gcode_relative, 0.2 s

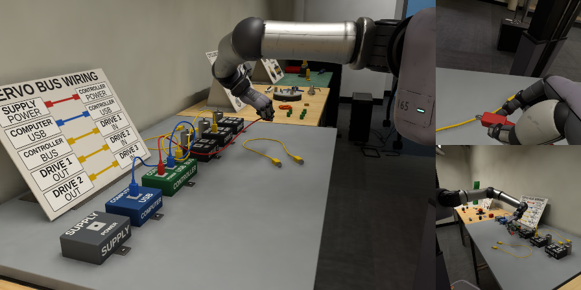R 203 -521 933, -43 -32 -84, -52 85 -6, 3, tips 12 27 105, 15 48 106, 6 38 52, -8 36 47. Base. Camera 560 538 1209, -18 -93 -31, -98 19 0

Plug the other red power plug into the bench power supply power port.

G91 G1 X26.0 Y0.4 Z40.1 A2.6 B-10.4 C-0.7 S0.0
M100 (thumb) 1.1 0.2 -0.6
